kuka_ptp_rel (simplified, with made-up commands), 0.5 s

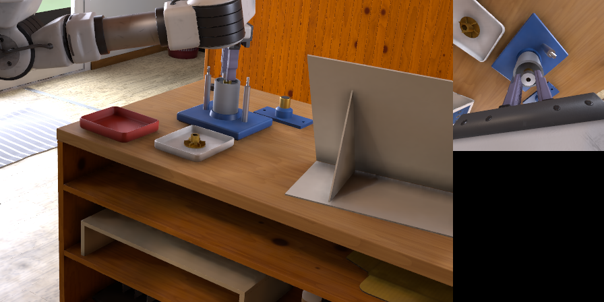R joints 32 101 -86 94 102 -93 69, 751 144 124, -1 0 -100, 12 99 0, 25. Torso joints 583. Base. Camera -38 -1320 608, 44 81 -38, 89 -45 7

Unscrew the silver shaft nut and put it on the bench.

PTP_REL {A1 -0.41, A2 -2.75, A3 2.83, A4 0.06, A5 -2.79, A6 -3.12, A7 -63.07}
GRIP(14.6)
